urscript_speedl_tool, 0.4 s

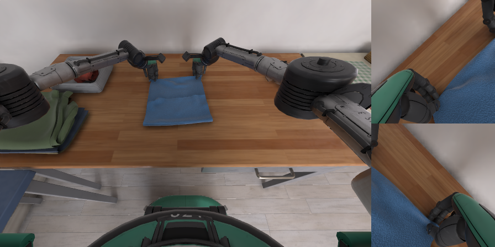R 58 454 588, -2 100 0, -27 0 96, 1, tips 16 43 122, 22 59 125, 4 60 125, -13 54 122, -28 57 109. L -158 452 569, 2 100 1, -14 1 -99, 0, tips 17 -43 122, 20 -59 125, 3 -57 126, -13 -51 122, -28 -54 109. Base. Head 0 49. Camera 1268, 0 84 55, 100 0 0

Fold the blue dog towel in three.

speedl(in_tool([0.003, -0.010, -0.031, -0.02, 0.01, 0.00]), a=5) # right
rq_move(255) # right
set_thumb([0.000, 0.000, 0.000]) # right
set_index([0.000, 0.000, 0.000]) # right
set_middle([0.000, 0.000, 0.000]) # right
set_ring([0.000, 0.000, 0.000]) # right
set_little([0.000, 0.000, 0.000]) # right
speedl(in_tool([0.003, 0.012, -0.030, 0.04, 0.02, 0.00]), a=5) # left
rq_move(255) # left
set_thumb([0.000, 0.000, 0.000]) # left
set_index([0.000, 0.000, 0.000]) # left
set_middle([0.000, 0.000, 0.000]) # left
set_ring([0.000, 0.000, 0.000]) # left
set_little([0.000, 0.000, 0.000]) # left
set_base([0.000, 0.000, 0.000])
set_head([0.00, 0.00])
